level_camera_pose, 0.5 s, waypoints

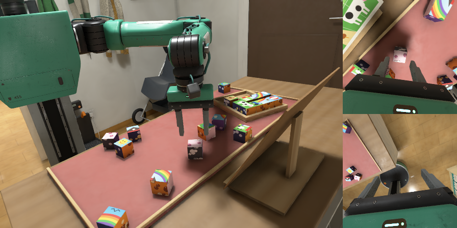R -501 55 373, 0 100 0, -89 0 -46, 110. L 28 298 547, 1 100 1, -99 1 15, 54. Base. Camera 385, -4 41 91, 99 11 0
R375514343500600500411500454110 L507574387501600501401501515054 B500500500

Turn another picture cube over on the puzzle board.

L507585386501600501401501513054
